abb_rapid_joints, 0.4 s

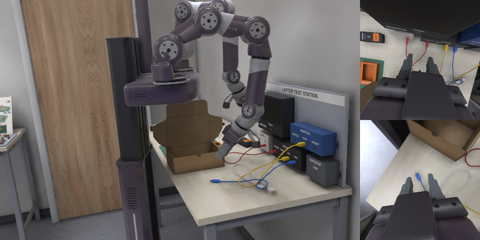R joints -7 59 33 98 -137 -28 -11, 226 -96 118, -52 26 -82, 44 90 0, 42. L joints -25 18 63 100 44 -28 0, 376 125 203, 43 17 -89, 34 -94 -1, 39. Torso joints 908. Base. Camera 219 -1294 540, -12 97 -22, 99 11 -7
T_ROB_R: MoveAbsJ [-7.4,58.8,33.1,97.8,-136.5,-27.8,-11.4], vmax, fine, tool0;
T_ROB_R: g_MoveTo 42.1;
T_ROB_L: MoveAbsJ [-24.8,18.1,62.7,100.4,44.4,-28.4,0.4], vmax, fine, tool0;
T_ROB_L: g_MoveTo 39.1;
Set_torso [908.2];
Set_base [0.0,0.0,0.0];

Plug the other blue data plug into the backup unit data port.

T_ROB_R: MoveAbsJ [-8.9,59.3,32.5,98.3,-140.0,-27.1,-10.8], vmax, fine, tool0;
